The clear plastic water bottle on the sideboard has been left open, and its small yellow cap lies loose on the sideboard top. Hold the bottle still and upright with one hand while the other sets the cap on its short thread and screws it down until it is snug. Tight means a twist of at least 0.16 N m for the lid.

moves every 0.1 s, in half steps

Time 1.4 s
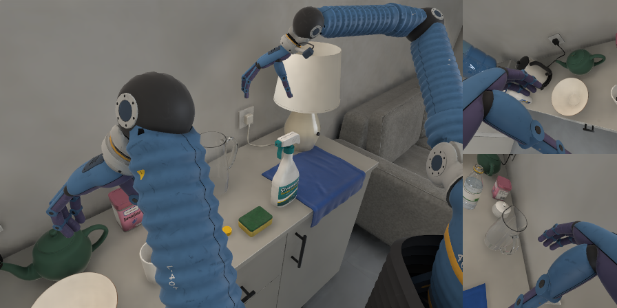C536 R530603476500600500400500510116t515473639i523611642m506611642r489611637e666562523 L454595332500600500600500490116t515527639i523389642m506389642r489389637e517632257

R503496497 L503496497
R503492497 L503492497
R503482497e495492502 L503482497e502488505
R503468497e494480504 L505468498e504478506
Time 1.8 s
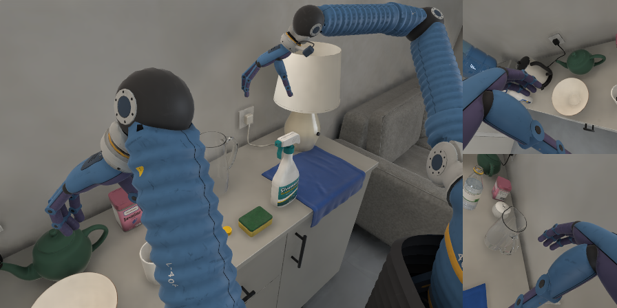C536 R530601476500600500400501510116t515473639i523611642m506611642r489611637e666561523 L454593332500600500600500490116t515527639i523389642m506389642r489389637e517631257

R505458498501500503500e497464503 L505456498501500503500e507466510
R505452498e496454500 L505452498e508464510
R503446497e494450499 L503446497e507458514
R502444496e493448497 L502444496e505456518
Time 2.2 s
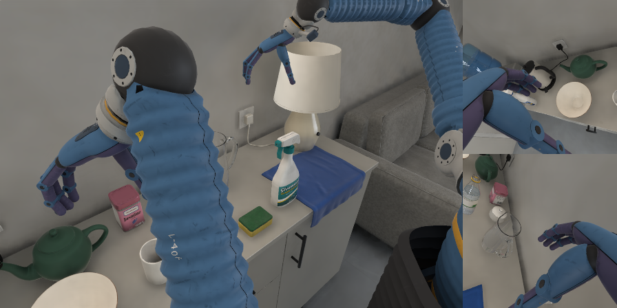C536 R530590476499600500400499510116t515473639i523611642m506611642r489611637e667552523 L455582333499600500599501490116t515527639i523389642m506389642r489389637e519622259

R501450498e493450497 L500450496e504458515
R501454498e495454497 L502458496e506462511
R502456496e494456499 L501458498e504464511
R502456496e494456499 L501458498e504464511
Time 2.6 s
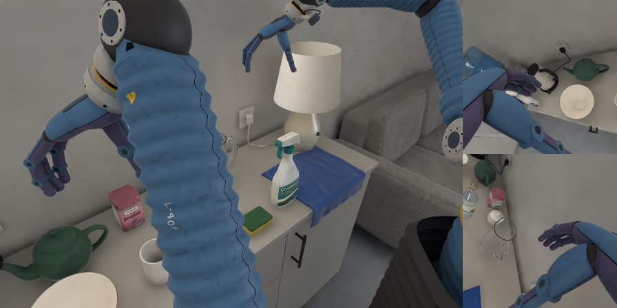C536 R530581476500600500400500510116t515473639i523611642m506611642r489611637e667542523 L455572332499600500599501490116t515527639i523389642m506389642r489389637e520613261

R503456497e494454499 L503458497e505464509
R503456497e494452499 L502458496e505462509
R502454496e494450499 L502454496e504460511
R501452498e492450498 L502454496e504460511
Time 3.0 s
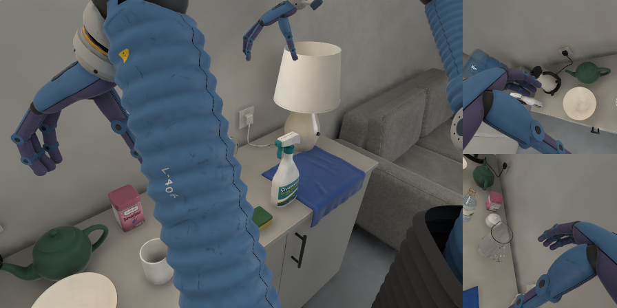C536 R530572476500600500400500510116t515473639i523611642m506611642r489611637e667532522 L455563332499600500600501490116t515527639i523389642m506389642r489389637e521605262

R501454498e492452498 L501456498e504460511
R501454498e492452498 L501454498e504460511
R502454496500500500500e494454499 L502456496e504462511
R502454496e492454498 L502456496e503462512
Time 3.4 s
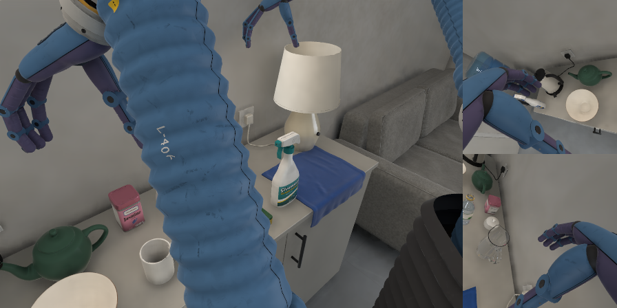C536 R530562476500600500400500510116t515473639i523611642m506611642r489611637e667521522 L454554332499600500600501490116t515527639i523389642m506389642r489389637e522596263

R502456496e491456500 L501458498e501464512
R501456498500500500500e493456501 L501458498e502462510
R501462498e492458503 L502464496e502464505
R502470496e492464503 L502472496501500498500e503472503
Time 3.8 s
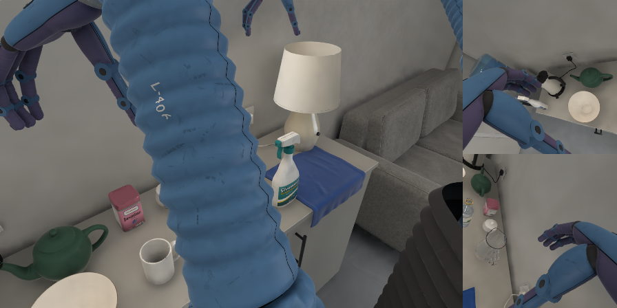C536 R530554476500600500400500510116t515473639i523611642m506611642r489611637e667512522 L454546332499600500600501490116t515527639i523389642m506389642r489389637e523588264

R502482496e492480503 L502484496
Re492496503
hold
hold
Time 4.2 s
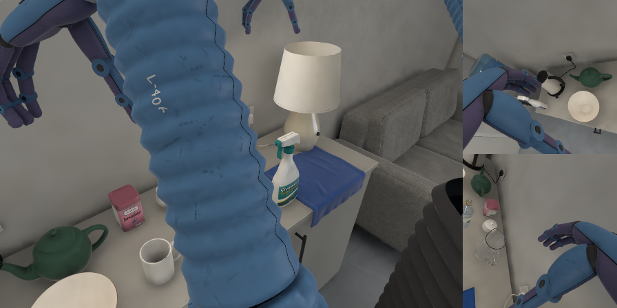C536 R529554476500600500400500510116t515473639i523611642m506611642r489611637e666509523 L454546332500600500600500490116t515527639i523389642m506389642r489389637e523586264

hold
hold
hold
R508496497
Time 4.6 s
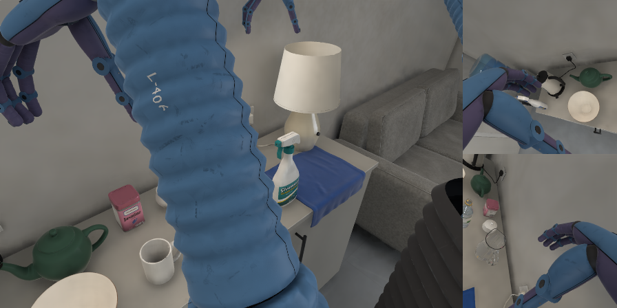C536 R530554476500600500400500510116t515473639i523611642m506611642r489611637e667510523 L454545332500600500600500490116t515527639i523389642m506389642r489389637e523586264

R517502497499502497500e501514507
R530508496497504497500e506530516
R542514495497504497500e511544523
R552518493497506497500e516554527
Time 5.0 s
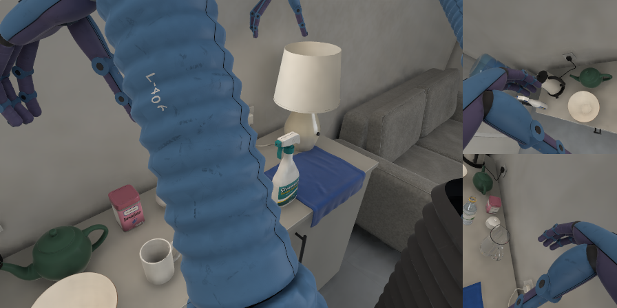C536 R536557476502600498401502513116t515473639i523611642m506611642r489612637e669516526 L454545332500600500600500490116t515527639i523389642m506389642r489389637e523586264

R560524490498508495500e517564530
R564528485498508495500e514574531
R564528481498508495500e512580532 L502496496
R563528478500508496500e506582529
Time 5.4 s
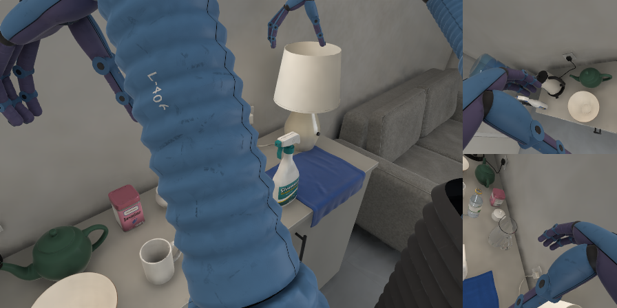C536 R550563473505600496402505519116t515473639i523611642m506611642r489612637e674532533 L454545333500600500600500490116t515527639i523389642m506389642r489389637e523586264

R561528477501508498500e502584525
R557526478501506498500e498586523
R550520477500506500500e494576517
R541518477500506500500e491566514
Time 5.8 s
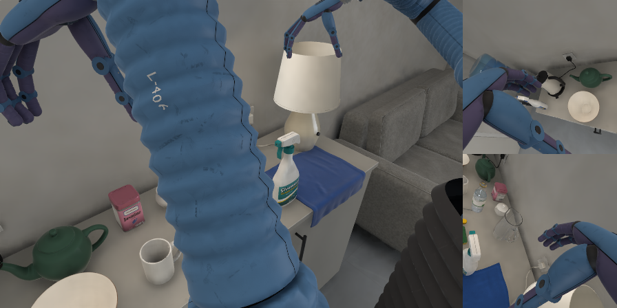C536 R560569468504600496403505524116t515473639i523611642m506611642r489612637e674551538 L454545333500600500600500490116t515527639i523389642m506389642r489389637e523586264

R534514478502506501500
R528510482
R519504487502502501500
hold
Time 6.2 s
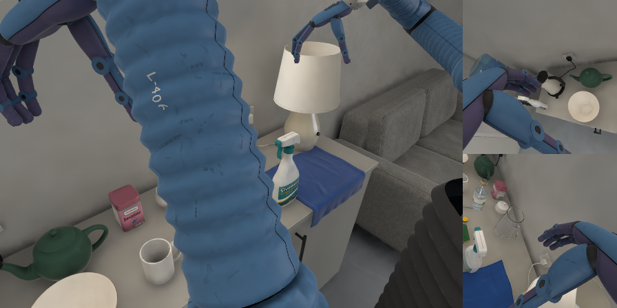C536 R565572465503600496404504526116t515473639i523611642m506611642r489612637e672561540 L454545332500600500600500490116t515527639i523389642m506389642r489389637e523586264

R506498496
hold
hold
hold
hold
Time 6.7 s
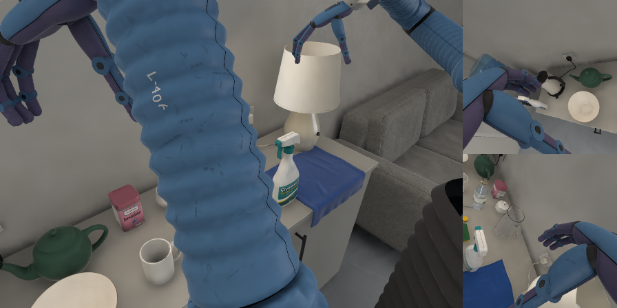C536 R565572466503600496404504526116t515473639i523611642m506611642r489612637e672561540 L454545333500600500600500490116t515527639i523389642m506389642r489389637e523586264

R502494496
R503492495
R504492495
hold
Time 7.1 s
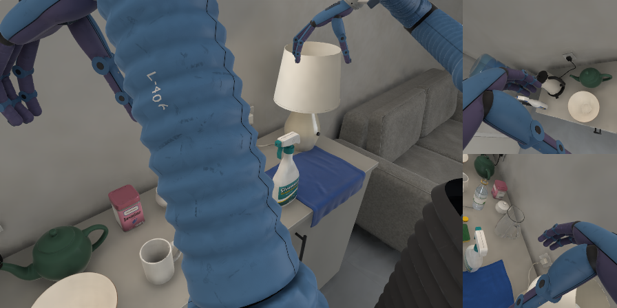C536 R565572465503600496404504526116t515473639i523611642m506611642r489612637e672560540 L454545332500600500600500490116t515527639i523389642m506389642r489389637e523586264

hold
R505506503500502500500t500501500i500499500m500499500r500499500
R506520505497506501500t500504502i500496500m500495500r500496500
R506540507493508501500t500507502i500492500m500492500r500492500e455632506
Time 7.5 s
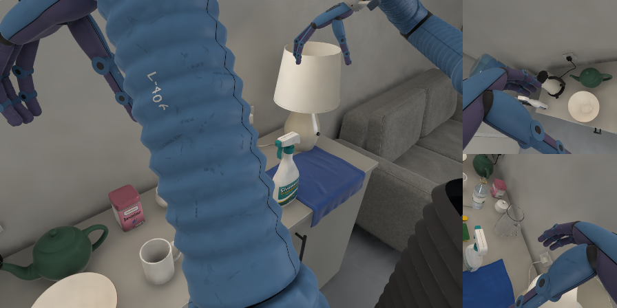C536 R566574466503600495404504528116t515474639i523609642m506609642r489610637e670568540 L454545332500600500600500490116t515527639i523389642m506389642r489389637e523586264

R505554509491510500500t500509502i500490500m500490500r500490500e452662500
R495570496480510500500t500510501i500490500m500490500r500489500e455662484
R481574474470510499500t500508503i500490500m500490500r500490500e464644477
R469568448467514496500t500510500i500490500m500489500r500490500e474578486
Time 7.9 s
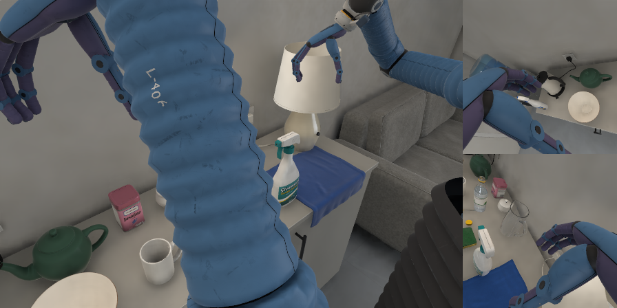C536 R564588464501598480406508534095t515486642i523596642m506596642r490597637e660602538 L454545333500600500600500490116t515527639i523389642m506389642r489389637e523585264

R461550431468518494500t500510500i500489500m500489500r500489500e482504501
R469522442479520493500t500511500i500489500m500489500r500489500e483456508
R485510465491520491500i500495500m500495500r500495500e487448509
R496500480499520493500i500496500m500496500r500497500e488450508
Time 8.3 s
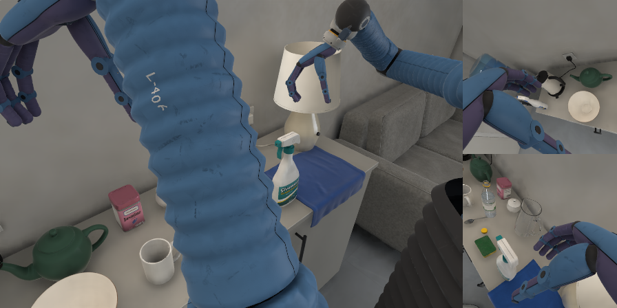C536 R558596453503593464413520545073t515496644i523583642m506583642r490584637e656596539 L454545332500600500600500490116t515527639i523389642m506389642r489389637e523585264

R500502485502518492500t500497499m500499500e468486498
R500500487504522491500t500504501i500493499m500496499e439524489
R500500487508528488500t500498499i500499500m500499500r500499500
R501500487512530488500t500503499i500501500 L501502498
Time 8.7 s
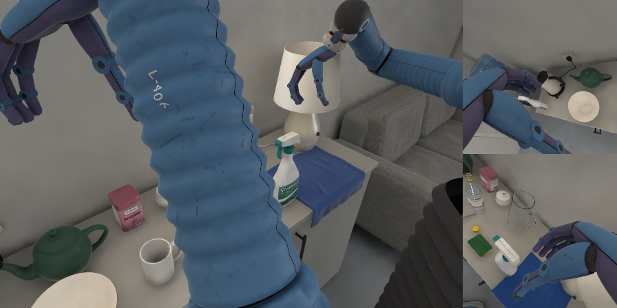C536 R557597450504594466423525559066t515499644i523579642m506580642r490583637e644598537 L454545333500600500600500490116t515527639i523389642m506389642r489389637e523586264

R502496490514526489500t500497499i500501500m500500501e432502486 L501506498503500499500e501506494
R504494491513522491500t500511502i499493499m500496499e460466497 L502514501507502499500e501508487
R505494494510518492500t500501500i500501500m500501500e480446504 L504524506512502497500e506512478
R504494495510516493500t500499499m500502500e493442506 L504532511515502496500e505518474
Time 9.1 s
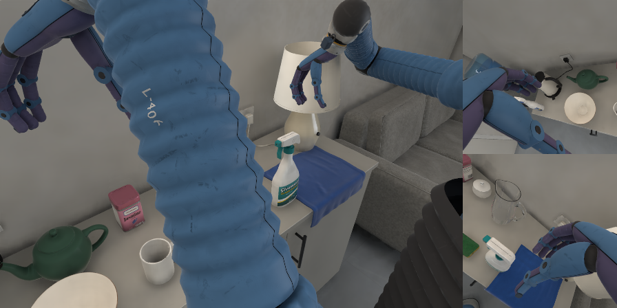C536 R557597449506596474437524574060t515503644i522577641m506579642r490583637e634593536 L454549334502600505599499489116t515527639i523389642m506389642r489389637e524587261

R503496495509514495500t500497499e496442505 L500542513518502495500e508522468
R500496496506512496500e497444503 L498550519522502495500e511528467
R502496496506512496500e498448504 L496556518523502493500e512542475
R500496496506510496500t500501500e497450503 L498556519523504493500
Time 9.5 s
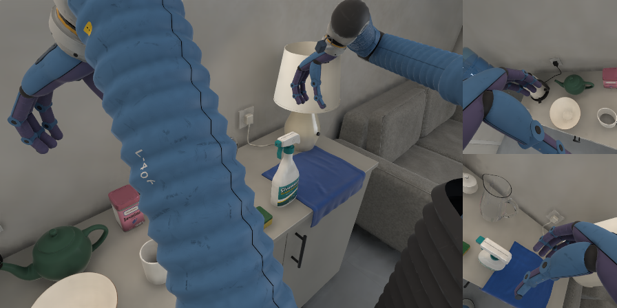C536 R557597449507597479445521581067t515500643i523581642m506582642r490583637e633581537 L453560339506598519599496487116t515527639i523389642m506389642r489388637e526593254

R500496496506510496500e494450499 L499554517522504495500e504538502
R500496496508512497500e492450498 L500552520522502495500e510562507
R502496496508512497500e491448496 L501554518521502497500e511572514
R500498496508512497500e489450495 L500558520520504496500
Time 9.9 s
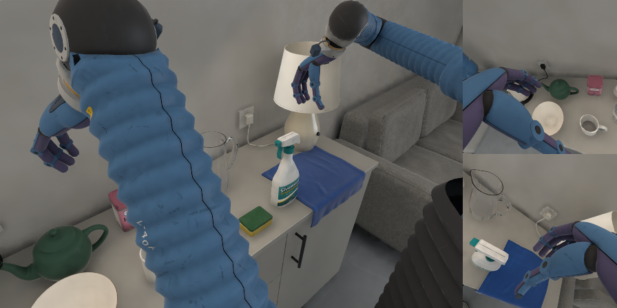C536 R557598449508598483453518586066t515501643i523581642m506582642r490583637e631569537 L453572345511594534599494484116t515527639i523389642m506389642r489388637e529606254

R496494494508512497500e485446493 L499548517518504495500
R497496492508512497500e484442491 L501548518518502495500
R497498492510514498500e482438487 L501550518518502495500
R493498490511516496500e472428479 L501548518517502497500
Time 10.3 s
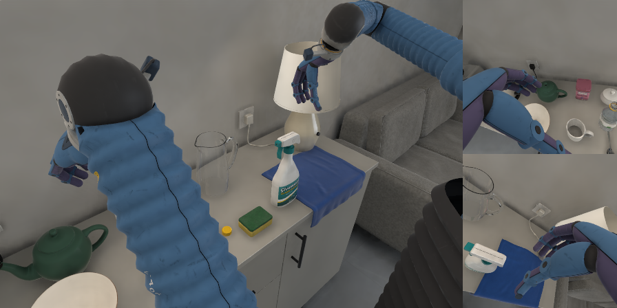C536 R556598449508599488462514591066t515501643i523581642m506582642r490583637e628556534 L453583350515588545598493481116t515527639i523389642m506389642r489388637e532618255

R489498491513518495500e461422469 L501546518515502496500
R485498489516520494500e456418467 L501544518515502496500
R472500480519524493500e436402448 L500548520515502496500
R453506472523530493500e410386423 L501556522518502495500
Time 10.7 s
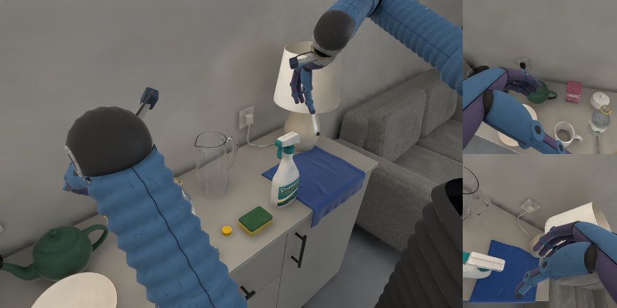C536 R552598447512599498477505597066t515501643i523582642m506582642r490583637e619538527 L453593355518582554597492479116t515527639i523389642m506389642r489388637e536628257

R435510464528532493500e388390400 L502562525520502494500
R417518455528530493500e373410384 L502566529520502494500
R405528448525524494500e365440376 L503568532520502496500
R400538445520516496500e371476383 L504568535520502496500
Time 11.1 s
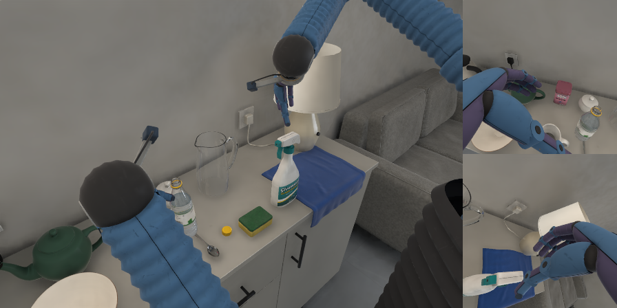C536 R535603439519597514499486599066t515501643i523582642m506582642r490583637e593518504 L453608362523572565597491476116t515527639i523389642m506389642r489388637e542642261

R404550445514510498500e383492387 L505568537520502496500
R412562446507504499500e401492390 L507568538520504496500
R421568446502496501500e413512407 L507564538520504496500
R433580449495488502500e425540437 L510566540520502496500
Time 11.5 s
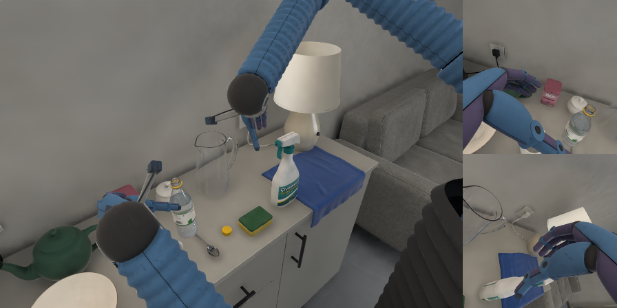C536 R515616428522596520502479598066t515501643i523582642m506582642r490583637e572516481 L453622371527562574596492472116t515527639i523389642m506389642r489388637e549654267

R445592453489482504500e439558461 L509568542518500495500
R456600458485476509500e451564477 L512564545517502497500
R464606459482470510500e460578495 L511564547515502496500e523530513
R470608460481466513500e467584509 L513560548515502496500e518520504
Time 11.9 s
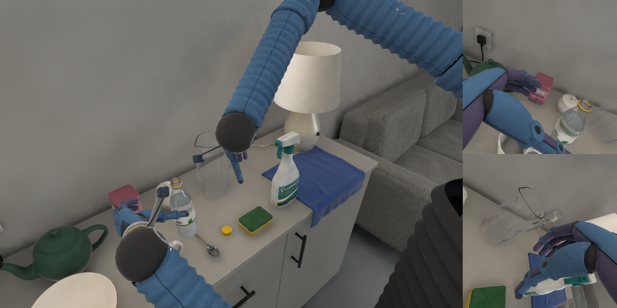C536 R503638418516598514487488598066t515501643i523582642m506582642r490583637e561529475 L456637381530551581595492469116t515527639i523389642m506389642r489388637e556663272

R476610460480466515500 L516558547512502497500e516520508
R484606462480464515500e483598527 L515550544510500498500e509510500
R489596466483466514500e489602533 L513538534507500499500e504506500
R493570477485474513500e495578526 L511524525504500500500e505506509
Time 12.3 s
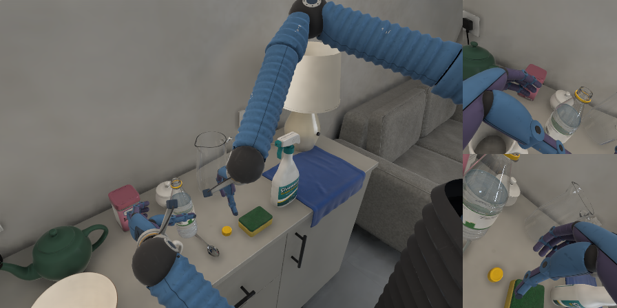C536 R498661410505600504464498593066t515501643i523582642m506582642r490583637e556547479 L458648390532544584594493468116t515527639i523389642m506389642r489388637e558666271

R496542485491482509500e501554522 L510514518503500499500
R502516492495490506500e503536517
hold
hold
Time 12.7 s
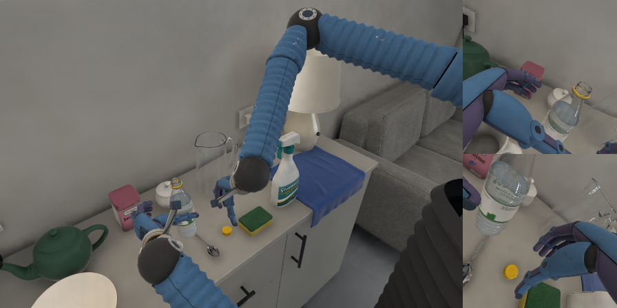C536 R497668408500600500456500590066t515501643i523582642m506582642r490583637e557554482 L459650393532543584594493468116t515527639i523389642m506389642r489388637e559667272

R501496498
hold
hold
R502498501 L503494497
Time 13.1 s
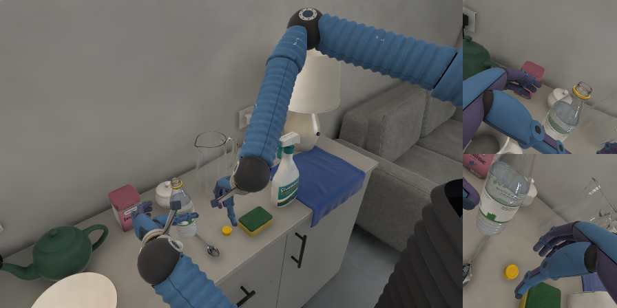C536 R497668408500600500456500590066t515501643i523582642m506582642r490583637e557554483 L459650393532543584594493468116t515527639i523389642m506389642r489388637e559667273

hold
hold
R501504498m500499500r500499500
R499516497t500504500i500496500m500496500r500496500
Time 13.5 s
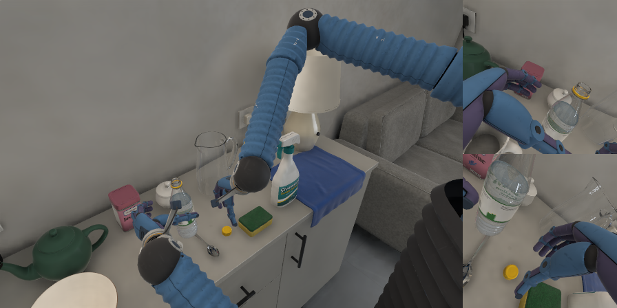C536 R497668408500600500456500590066t515501643i523582642m506582642r490583637e557555483 L459649393532543584594493468116t515527639i523389642m506389642r489388637e559667272

R497532497t500505501i500495500m500495500r500495500
R497542497t500505501i500495500m500495500r500495500e489546495
R499544497t500505500i500495500m500495500r500495500e494564504
R499542497t500504500i500495500m500495500r500495500e492558498
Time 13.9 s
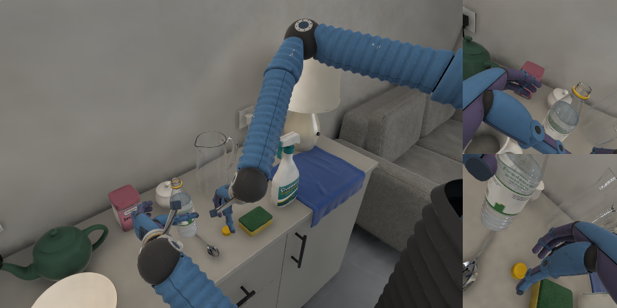C536 R496677408500600500456500590054t515507644i523576642m506575642r490576638e555563482 L459650393532543584594493468116t515527639i523389642m506389642r489388637e559667272

R501536498500500500500t500505500i500495500m500495500r500495500 Le500496504
R502524496t499505500i500495500m500495500r500495500
R505528498t499505500i500496500m500495500r500495500
R499508497t500505500i500495500m500495500r500495500
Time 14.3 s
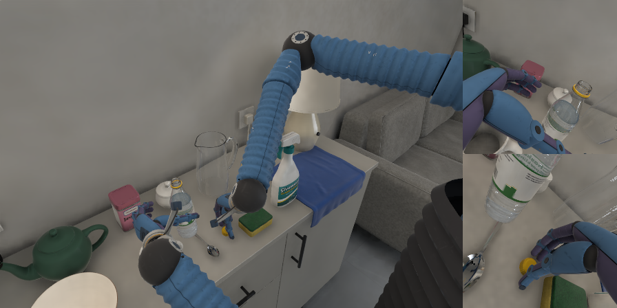C536 R496684408500600500456500590040t515514644i523569642m506569642r490570637e555570482 L459650393532543584594492468116t515527639i523389642m506389642r489388637e559667272

Rt500505500i500496500m500495500r500495500
Rt500505500i500496500m500495500r500495500
Rt500505500i500496500m500495500r500495500
Rt501500500i500501500m500495500r500495500
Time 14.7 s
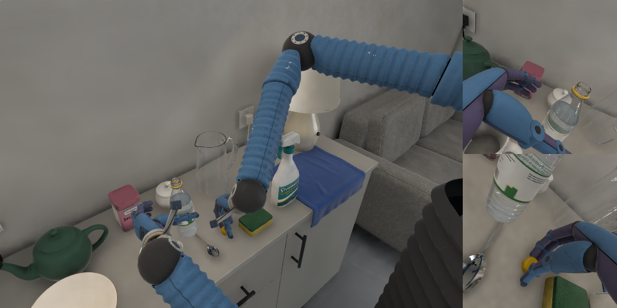C536 R496685408500600500456500590031t515519644i523565642m506563642r490563637e554570482 L459649393532543584594493468116t515527639i523389642m506389642r489388637e559667272

Rt500504500i500498499m500499499r500496500
Rt500512500i499494498m500498498
Rt501520500i499491497m500497498
Rt501520500i499490497m500495498
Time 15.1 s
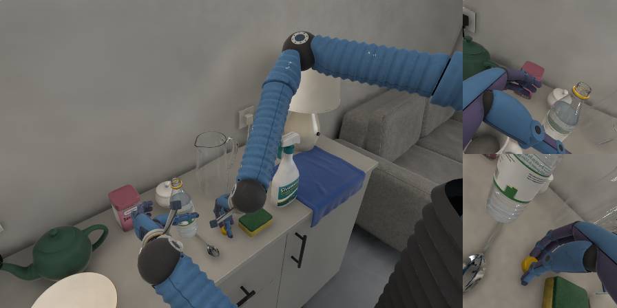C536 R496685408500600500456500590028t514521644i523565642m506563642r490559637e554570482 L459650393532543584594493468116t515527639i523389642m506389642r489388637e559667272

Rt502519500i499489497m500493498r500499500
Rt502519500i498488497
Rr500499500 Lt500499501i500502500m500502500r500502500
R503492499 L505502504t500496502i500505500m500505500r500505500
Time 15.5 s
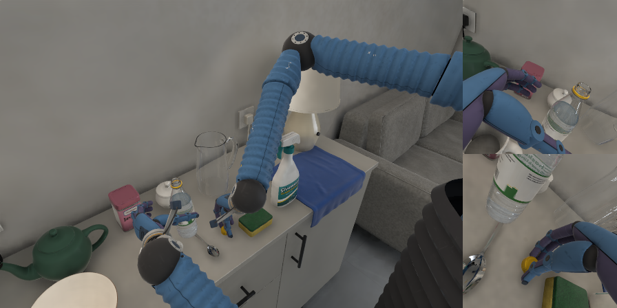C536 R496685408500600500456500590027t514522644i523565642m506563642r490559637e554570482 L459650393532543584594493468116t515526639i523390642m506389642r489389637e559667272

R503482499e498492495 L505508513502500501500i500505500m500505500r500505500
R501466498502498501500e501480498 L509516524t500495502i500505500m500505500r500505500e497498505
R501448498502494501500e505472504 L514522533504500502500i500505500m500505500r500505500e493492497
R501434498500482500500e513460515 L514524537t500494501i500505500m500505500r500505500e496496505
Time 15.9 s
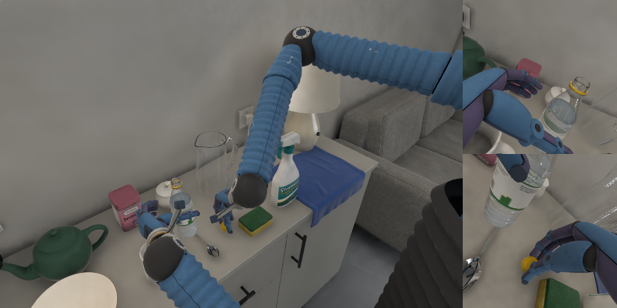C536 R496679408500600500454500589027t514522645i523565642m506563642r490558637e555566483 L461653398532542585594494468110t515521641i523397642m506396642r490396637e559667272

R499424497500468500500e520452523 L517522541i500505500m500505500r500505500e494496508
R496414498500452500500e531444532 L518520543t500497500i500505500m500505500r500505500e489490506
R496408498500438500500e543442542 L517518541t500497499i500505500m500505500r500505500e492494512
R496406498500430500500e552444550 L516516538t500497500i500505500m500505500r500505500e498502523
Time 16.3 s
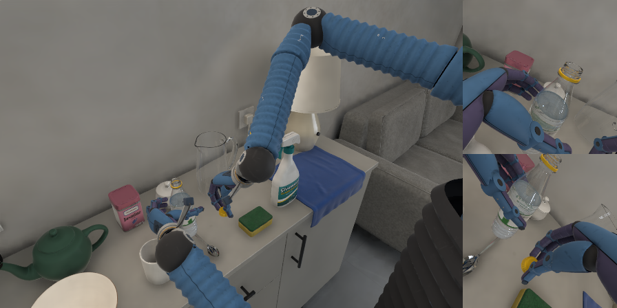C536 R495661408500600500427500568027t514522645i523565642m506563642r490558637e563553490 L464659407532542585594494468098t516516642i523403642m506403642r490402637e558666274

R496406498500428500500e556450550 L516514536t499497500i500505500m500505500r500505500
R496406498500426500500e562456553 L512510526t499497502i500505500m500505500r500505500
R495406497500424500500e563464553 L509504515t500496500i500505500m500505500r500505500
R493412497498424499500e562466548 L506502507t500498500i500505500m500505500r500505500
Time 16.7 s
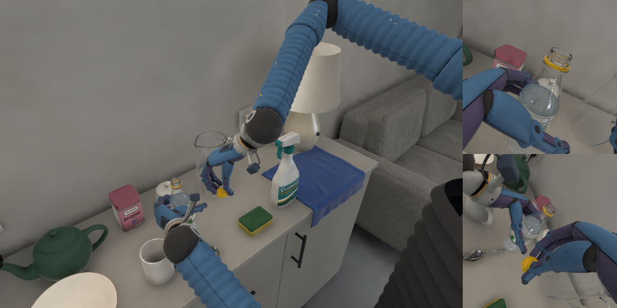C536 R494642408500600501402500520027t514522645i523565642m506563642r490558637e576542501 L466662413532542585594494468087t515511643i523409642m506409642r490409637e559667277

R491418496498426499500 Lt500497499i500505500m500505500r500505500
R486436496498428499500 L502496496t500495498i500505500m500505500r500505500
R481454498496430498500 Lt500498500i500505500m500505500r500505500
R477470498497434497500e509500509 Li500505500m500505500r500505500
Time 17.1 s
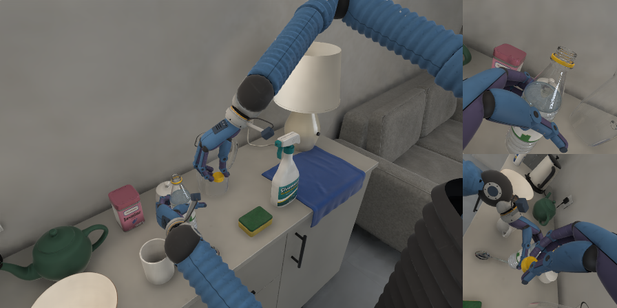C536 R491629407500600501406501466027t514522645i523565642m506563642r490558637e585538508 L466662413532542585594494468078t515508642i523416642m506416642r490415637e559667277

R477482498497440497500 Li500505500m500505500r500505500
R476488495496442498500e489554510 Lt500502501i500505500m500505500r500505500
R475492497497442497500e480582511 L503496497501500503500i500505500m500505500r500505500
R476494500497440497500e471580500 Li500505500m500505500r499500500
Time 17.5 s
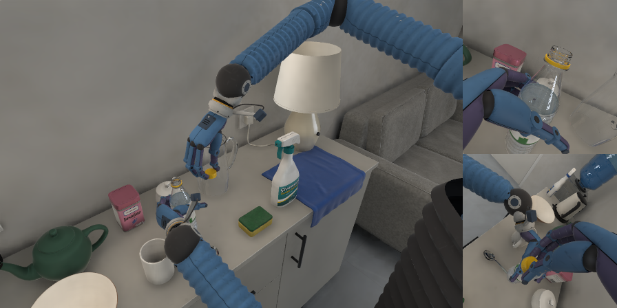C536 R485626407502600501430502429027t514522645i523565642m506563642r490558637e584546509 L466662413531542585595495468074t515511644i523422642m506422642r490420637e559667277

R475490497497436497500 L505496498501500503500i500505500m500505500r500498500
R473490496497432497500 Li500505500m500505500r500498500
R471492496497428497500e448562465 L506496496501500503500i500505500m500505500
R469492495497426497500e439548450 Li500505500m500505500
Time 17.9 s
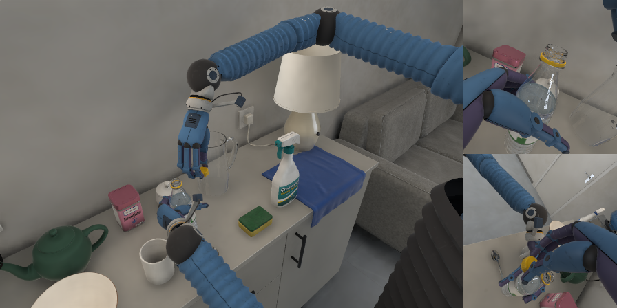C536 R479625407505600500473501404027t514522645i523565642m506563642r490558637e576559505 L467662413531542585595497468068t515511644i523429642m506428642r490419637e560668277

R469490497499426497500e434540439 L503496497501500503500i500505500m500505500
R469490497499426497500e430532428 L503496497i500505500m501500500
R469490495499424497500e429524419 L505496498501500503500i500505500m500499500
R469490495499424497500e429516410 L506496496i500505500
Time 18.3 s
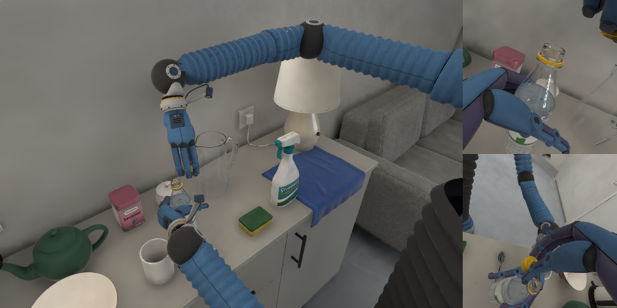C536 R472623407506600501528499404027t514522645i523565642m506563642r490558637e562565492 L467662413530542586595498468064t515512644i523435642m506429643r490419637e560668277

R471494496502428496500 L503496497501500503500i500505500
R471500496502434496500e440510406 Lt500494501i500502499m500502499r500501500
R472506498501442498500e446502411 L503494499t500482504i499507497m500506498r500502500
R474512499501450498500e456502418 Lt501471504i498512495m500508497r500504499
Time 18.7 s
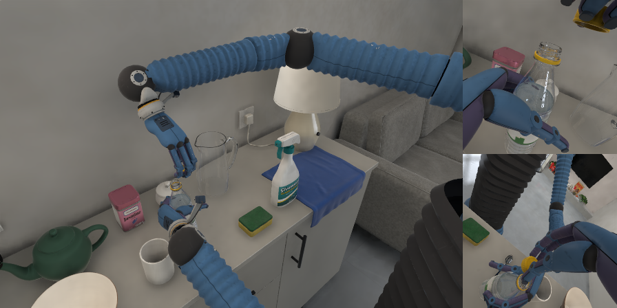C536 R466624407508600502570496429027t514522645i523565642m506563642r490558637e551566475 L467662413530542586595499468057t514506645i523438641m506431642r490420638e560669277

R477518498502460501500 Lt501473503i498515494m500509497r500504499
R479520497502468501500 Li498516495m500510497r500505499
R486514498503476499500t503518500i499488496
R492508498502484501500 Li499514496m500509497
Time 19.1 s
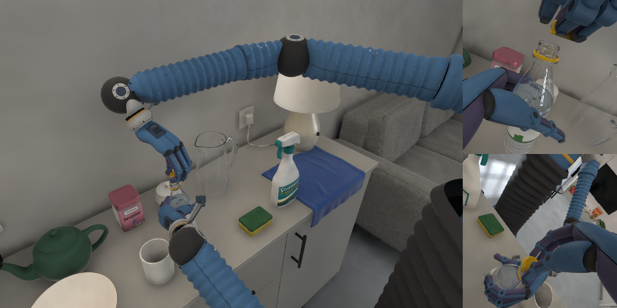C536 R461628407508600503585494448027t514522645i523565642m506563642r490558637e545569464 L467662413530542586595499468046t514497646i522439640m506433642r490421637e560669277

R496504498502490501500 Lt501483502
hold
R503496499502500501500
hold
